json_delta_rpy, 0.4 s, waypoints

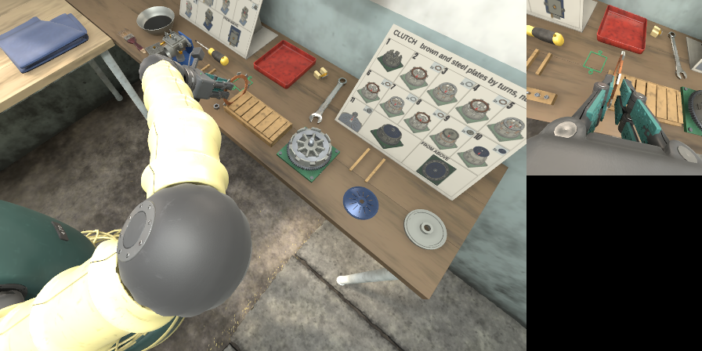R 787 49 114, 70 6 -71, 8 -100 0, 14. Base. Camera 507 -465 691, 27 33 -91, 74 -67 -2

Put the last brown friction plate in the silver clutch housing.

{"arm": {"position": {"x": 3.3, "y": 0.5, "z": -2.3}, "rotation": {"roll": 0.3, "pitch": -0.7, "yaw": 0.0}, "grip": 0.00}, "base": {"forward": -0.1, "left": 0.0, "turn_left": 0.0}}
